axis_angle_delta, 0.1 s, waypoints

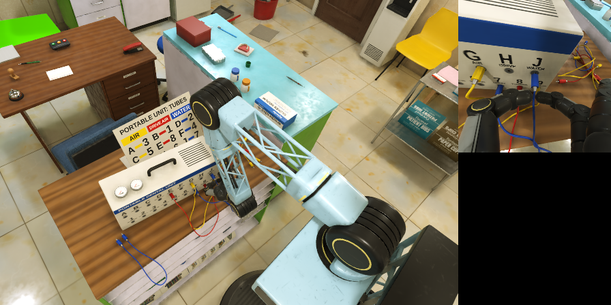R 612 -85 106, 76 -24 -61, -22 -97 10, 4, tips 0 -16 157, 30 121 160, 0 12 159, -30 121 160. Base. Camera 147 449 1303, 36 -47 -80, -70 -71 9

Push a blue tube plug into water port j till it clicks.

position: 0.9 -0.2 0.1; gripper: 0.0; thumb: 0.0 0.4 0.0; index: 0.0 0.3 -0.3; middle: 0.0 -0.4 0.1; ring: 0.0 0.3 -0.3
base: 0.0 0.0 0.0
